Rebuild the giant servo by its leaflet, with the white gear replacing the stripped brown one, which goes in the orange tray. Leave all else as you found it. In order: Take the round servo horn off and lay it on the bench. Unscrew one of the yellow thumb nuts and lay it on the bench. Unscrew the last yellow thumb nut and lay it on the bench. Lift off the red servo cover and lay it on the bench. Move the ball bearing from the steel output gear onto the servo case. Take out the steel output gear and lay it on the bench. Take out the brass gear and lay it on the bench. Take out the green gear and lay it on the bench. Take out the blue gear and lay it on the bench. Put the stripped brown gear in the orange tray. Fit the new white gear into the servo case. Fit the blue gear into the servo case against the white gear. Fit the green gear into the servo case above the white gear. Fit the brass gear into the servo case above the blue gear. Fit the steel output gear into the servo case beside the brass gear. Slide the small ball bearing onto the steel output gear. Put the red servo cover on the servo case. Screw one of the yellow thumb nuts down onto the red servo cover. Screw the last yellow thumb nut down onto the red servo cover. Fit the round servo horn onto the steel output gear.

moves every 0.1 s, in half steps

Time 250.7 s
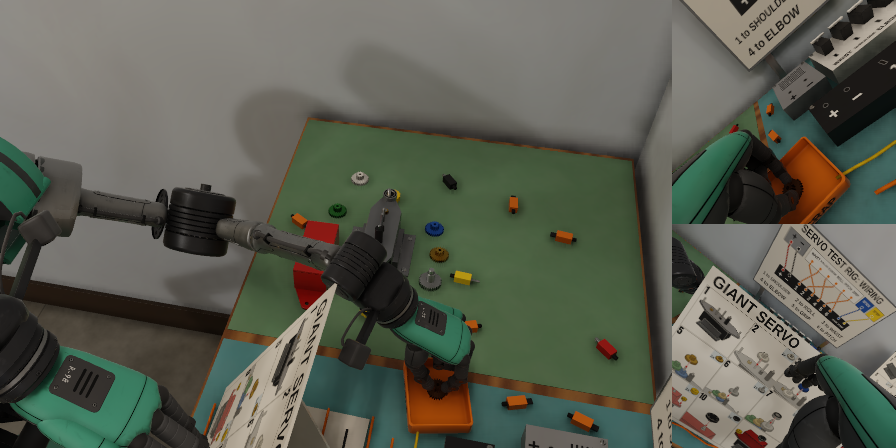C547 R456649322499600500598501478096t515488623i521606624m504606625r487607622l472604602e406650264 L532708375504600499402504520000t516464624i516441625m507456567r490459560l478460555e449694434

hold
hold
Lt500498499i500502499
Lt500501500i500501500
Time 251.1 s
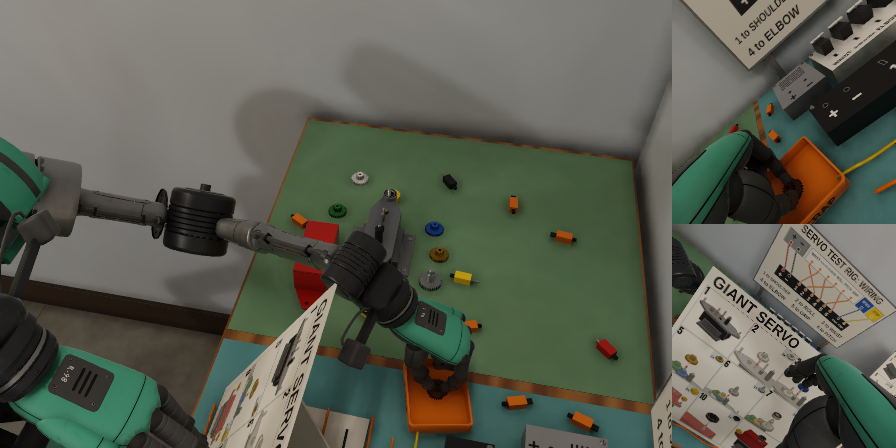C547 R456649323499600500598500478096t515488623i521606624m504606625r487607622l472604602e406650264 L531708375504600499402504520000t516464624i516441625m507456567r490459560l478460555e449694434

Li500499500
Lt500502500i500498500
Lt500502500i500497500
hold
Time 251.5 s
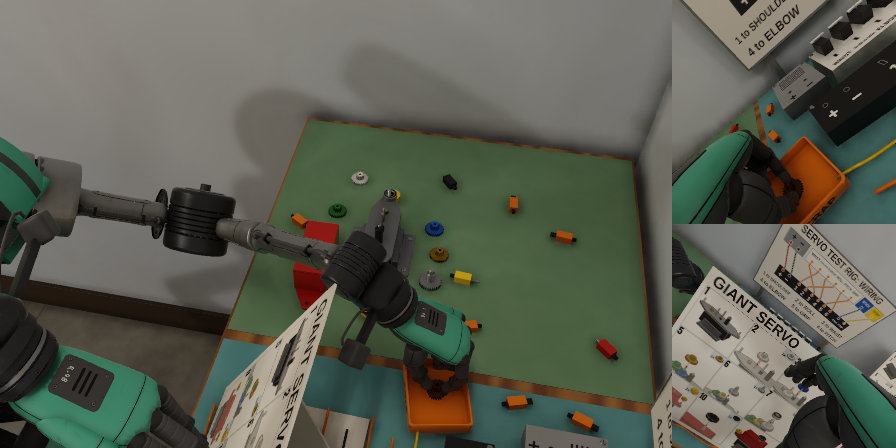C547 R456649323499600500598500478096t515488623i521606624m504606625r487607622l472604602e406650264 L531708375504600499402504520003t516466624i516440625m507456567r490459560l478460555e449694434

Lt500502500m500500502r500500502l500500502
Lt500502500l500501503
L497488501m499499503r500500502l501501503
L497468501m499500502r500500502l501501502
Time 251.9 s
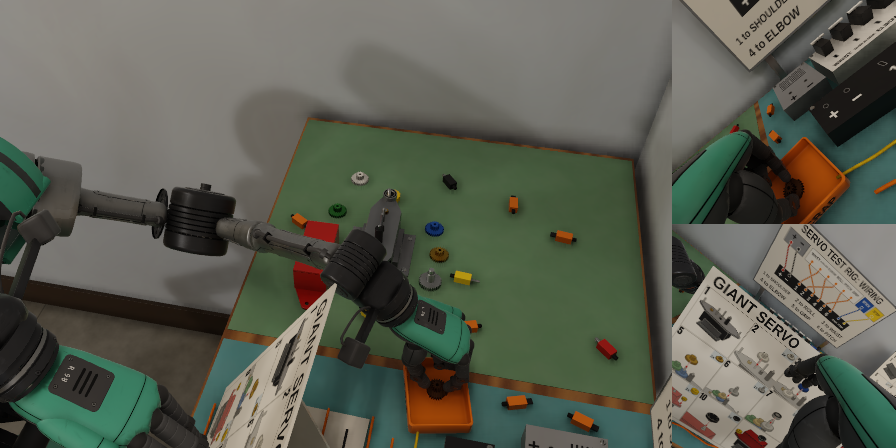C547 R456649323499600500598501478096t515488623i521606624m504606625r487607622l472604602e406650264 L531706375504600499402504520007t515468624i516438625m506455570r490459563l479461558e449693434

L509456512m500500502r500500502l500500502
L526462535m500500502r500500502
L541474563m500500502l500500501
L551482585m500500502r500501501
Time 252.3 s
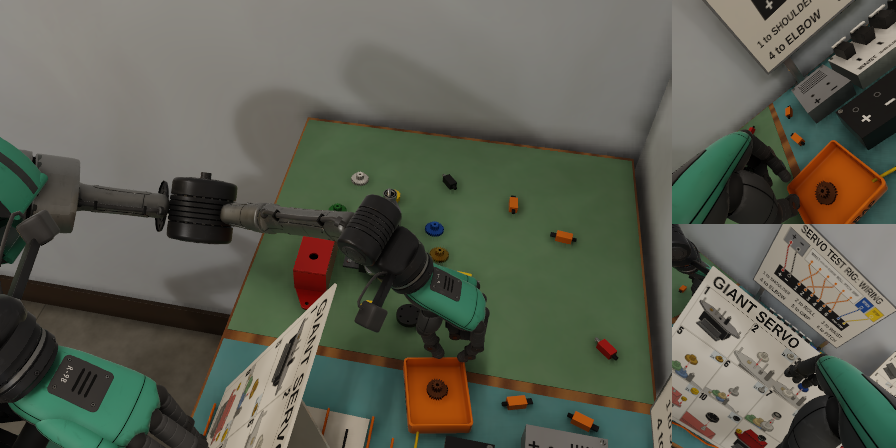C547 R456649322500600500598500478096t515488623i521606624m504606625r487607622l472604602e406650264 L537700384504600499402504520007t515469624i516438625m506456572r490459565l478461559e450689434

L551486600r500501501
L546488608m500500501
L538490610m500501501
L528494614
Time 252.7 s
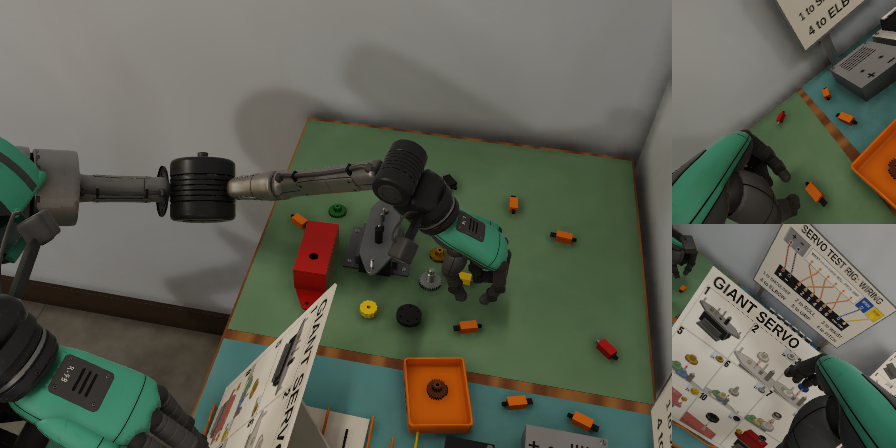C547 R456649323499600500598500478096t515488623i521606624m504606625r487607622l472604602e406650264 L546698406504600499402504520006t515469624i516438625m506456574r490460566l479461560e450685441

L517494616
L508496617
L494498616e478496559
L482500616e472500565
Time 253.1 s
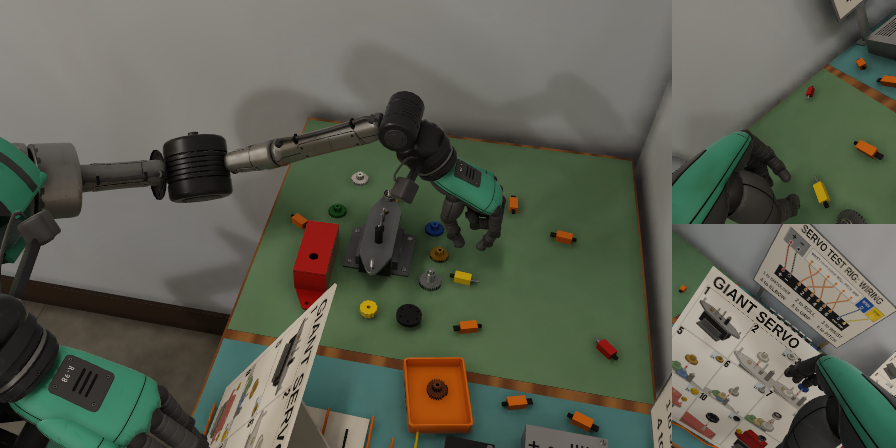C547 R456649322499600500598501478096t515488623i521606624m504606625r487607622l472604602e406650264 L547697430504600499402504520006t515469624i516438625m506457574r490460566l479461560e447683451

L470500613
L461502610
L449502605
L438504600499498502500
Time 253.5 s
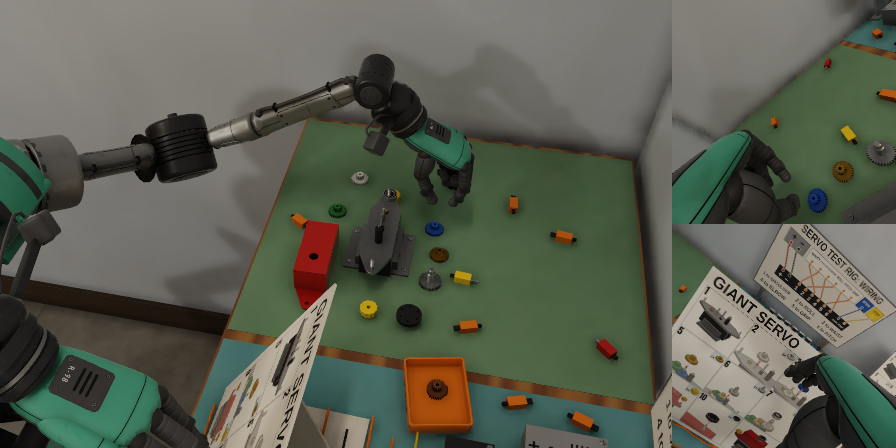C547 R456649323499600500598501478096t515488623i521606624m504606625r487607622l472604602e406650264 L538697452505600500402505520006t515469624i516438625m506457574r490460566l479461560e439685465

L430508595
L421510590
L418510579
L419512567
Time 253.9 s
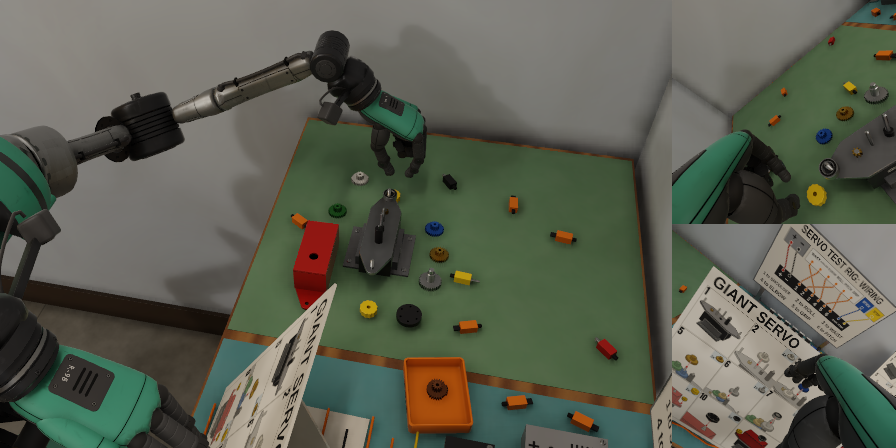C547 R456649323499600500598501478096t515488623i521606624m504606625r487607622l472604602e406650264 L522699469505600500402505519006t515469624i516438625m506457574r490460566l479461560e423687481

L421514555e415490553
L431516544e431512532
L442520533e448532512
L464522520e470530503
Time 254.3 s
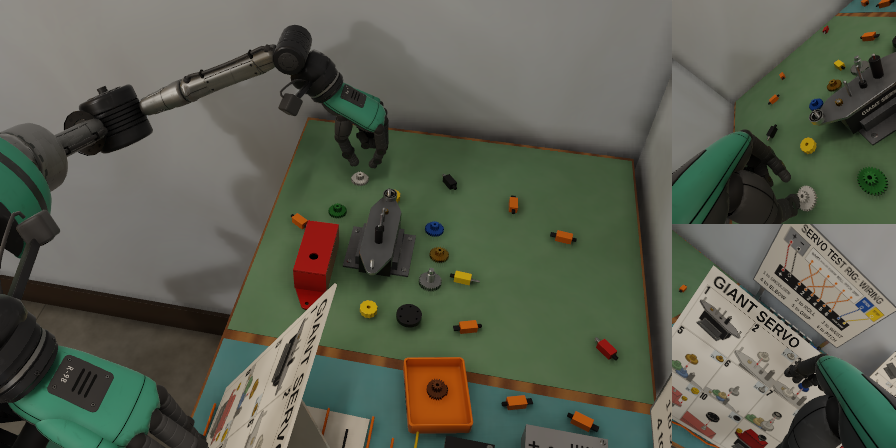C547 R456649323499600500598501478096t515488623i521606624m504606625r487607622l472604602e406650264 L510702477505600500402505520006t515469624i516438625m506457574r490460566l479461560e408689488

L486514508e487514499
L497508501499500502500e498504499
hold
hold
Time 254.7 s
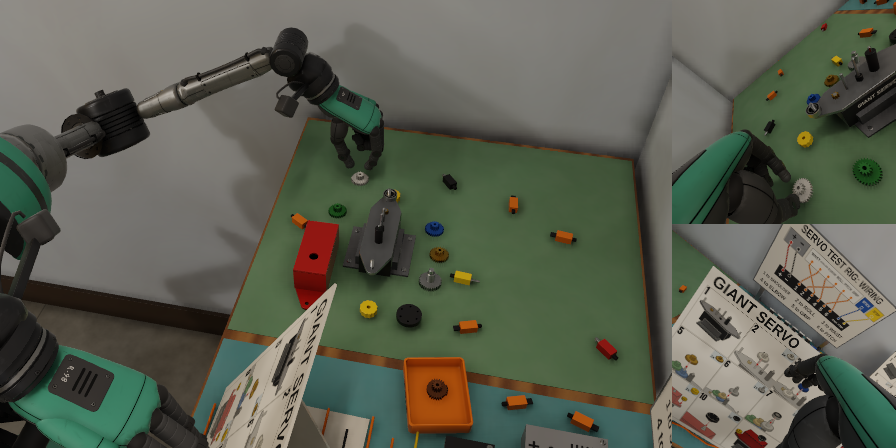C547 R456649323499600500598501478096t515488623i521606624m504606625r487607622l472604602e406650264 L508704478504600499402505520006t515469624i516438625m506457574r490460566l479461560e406691488

hold
L502504497
L505510491
L504514493
L500516496
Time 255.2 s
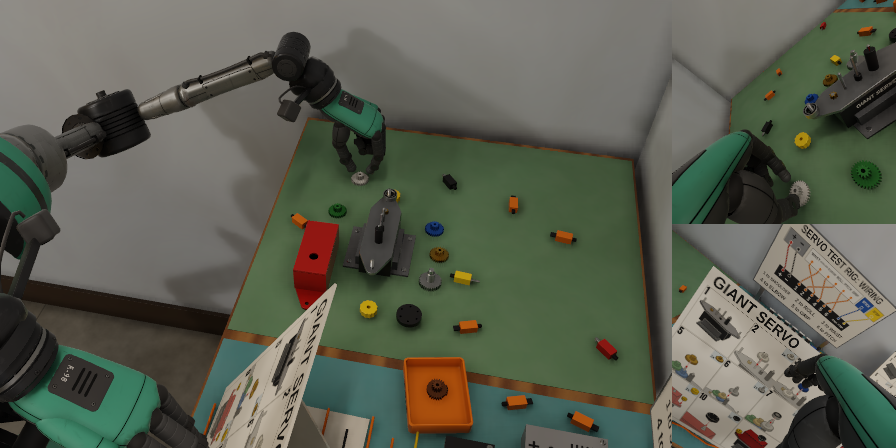C547 R456649323499600500598500478096t515488623i521606624m504606625r487607622l472604602e406650264 L509705477504600499402504520006t515469624i516438625m506457574r490460566l479461560e407691488

L498516499
L500516500
hold
L500504500
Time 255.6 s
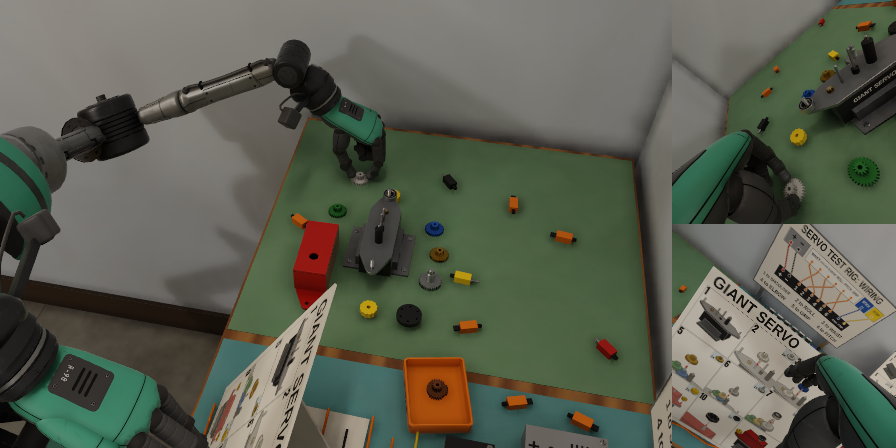C547 R456649323499600500598500478096t515488623i521606624m504606625r487607622l472604602e406650264 L509708477504600499402504520006t515469624i516438625m506457574r490460566l479461560e406692487

Lt500498500i500502500
Lt500496500i500504500
Li500504500
Lt500496500i500505500
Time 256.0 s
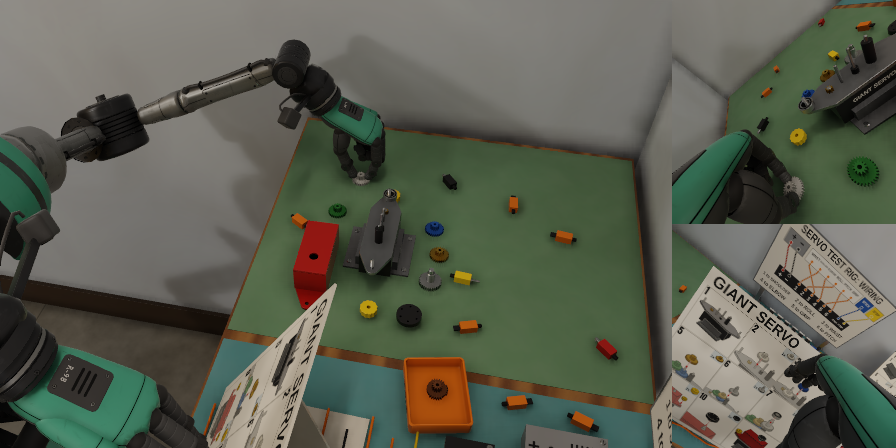C547 R456649323500600500598500478096t515488623i521606624m504606625r487607622l472604602e406650264 L509708477504600499402504520002t515466624i516440626m506457574r490460566l479461560e406693487

Lt500496500i499500500
Lt500496500i500500499
Lt500499500i501504499
Lt500496499i501510498m500500498r500500498l500500498
